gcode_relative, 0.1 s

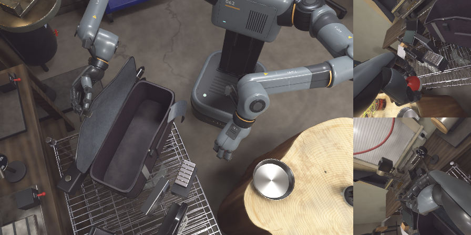R 736 -339 374, 82 56 -7, 47 -74 -48, 9, tips 18 43 122, 25 59 123, 6 77 124, -14 63 120. L 644 115 266, -3 15 -99, -94 32 8, 34, tips 17 -20 123, 26 -71 125, 6 -70 125, -14 -65 121. Camera 970 107 1219, -34 -18 -92, -40 92 -3

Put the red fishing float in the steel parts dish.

T1 G91 G1 X0.0 Y-0.1 Z0.0 A0.0 B0.0 C0.0 S0.0
T2 G91 G1 X0.1 Y23.1 Z-1.0 A-0.1 B0.0 C1.0 S18.6
